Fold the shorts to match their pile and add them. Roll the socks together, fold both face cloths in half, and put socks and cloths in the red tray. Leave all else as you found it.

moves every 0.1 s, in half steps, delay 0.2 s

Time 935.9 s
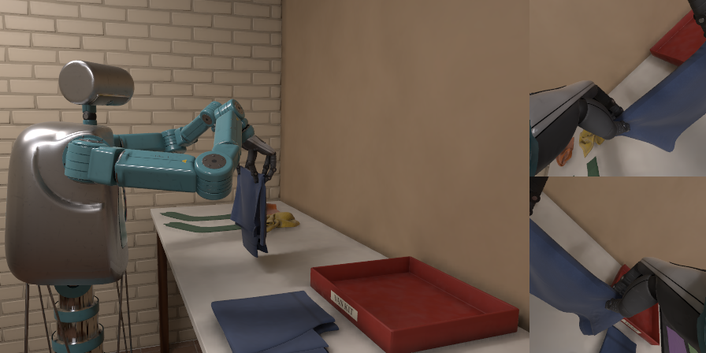C509 R497558583500600500595500531005t515530625i521549625m506550626e468545511 L481558631500600500405500468003t515468625i522450626m505449625e411537672

L501498494 B499466499
B499458499
B499451499
B499446500
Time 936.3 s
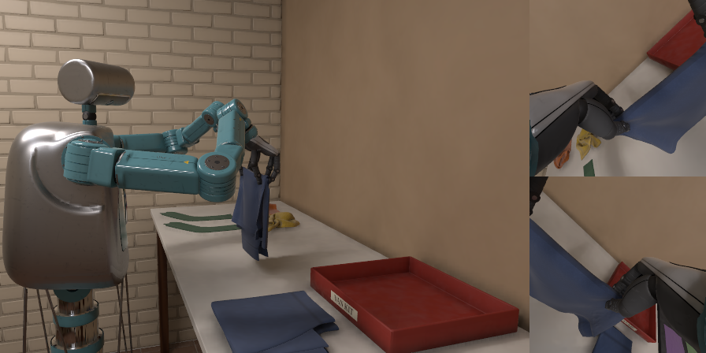C509 R501558571500600500595500531005t515530625i521549625m506550626e472545497 L485558619500600500405500468003t515468625i522450626m505449625e416537659

B499441500
B499437499
B499434499
B499434499
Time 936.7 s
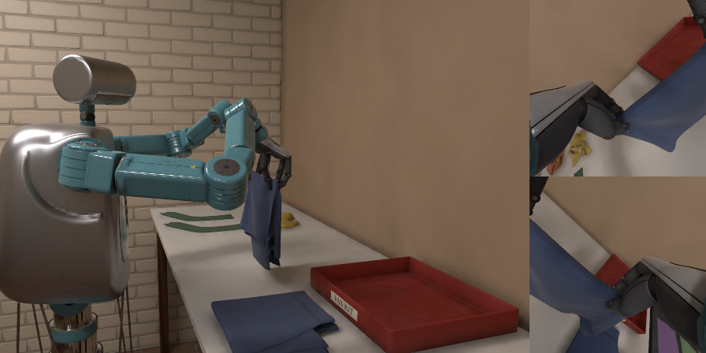C509 R510558543500600500595500531005t515530625i521549625m506550626e480545472 L494557592500600500405500469003t515468625i522450626m505449625e424537634

B499435499
B499436499
B499439499
B499444499
